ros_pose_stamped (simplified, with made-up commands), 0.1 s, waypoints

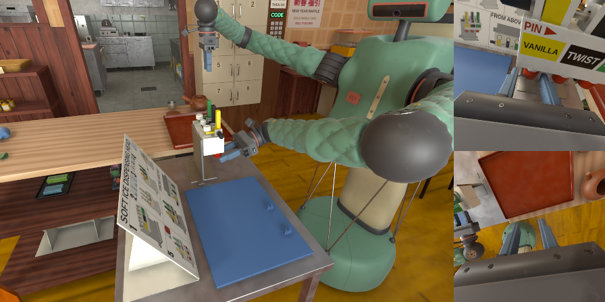R 624 -408 323, 0 0 -100, -15 -99 0, 36. L 705 -92 85, 94 -10 -33, -10 -99 0, 41. Base. Camera 993 563 519, -37 -78 -50, -91 42 1
right_pose: {position: {x: 0.6236, y: -0.4084, z: 0.3231}, orientation: {x: 0.997, y: -0.075, z: -0.001, w: 0.001}}
right_gripper: {position: 0.0358}
left_pose: {position: {x: 0.7047, y: -0.0923, z: 0.0850}, orientation: {x: 0.815, y: -0.044, z: 0.577, w: 0.028}}
left_gripper: {position: 0.0407}
base: {forward: 0.0000, left: 0.0000, turn_left: 0.000}

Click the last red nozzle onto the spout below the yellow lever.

right_pose: {position: {x: 0.6241, y: -0.4093, z: 0.3224}, orientation: {x: 0.997, y: -0.075, z: -0.001, w: 0.002}}
left_pose: {position: {x: 0.7065, y: -0.0938, z: 0.0704}, orientation: {x: 0.780, y: -0.041, z: 0.624, w: 0.032}}
